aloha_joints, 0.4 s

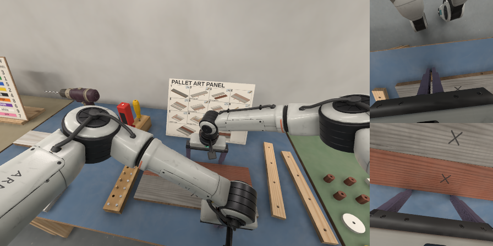R joints 89 14 -118 72 90 -59 69, 557 -89 16, 15 -2 -99, 14 99 0, 128. L joints 85 -10 -113 97 -107 71 -76, 311 -108 21, 14 -2 -99, 14 99 0, 6. Torso joints 376. Base. Head 0 40. Camera 155 0 575, 77 0 -64, 0 -100 0
[1.480, -0.182, -1.964, 1.687, -1.859, 1.242, -1.319, 0.05, 1.557, 0.236, -2.068, 1.257, 1.572, -1.030, 1.201, 1.00, 0.376, 0.000, 0.000, 0.000, -0.001, 0.699]

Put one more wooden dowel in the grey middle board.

[1.471, -0.183, -1.972, 1.673, -1.866, 1.231, -1.327, 0.00, 1.558, 0.237, -2.068, 1.258, 1.574, -1.032, 1.194, 1.00, 0.376, 0.000, 0.000, 0.000, -0.002, 0.699]
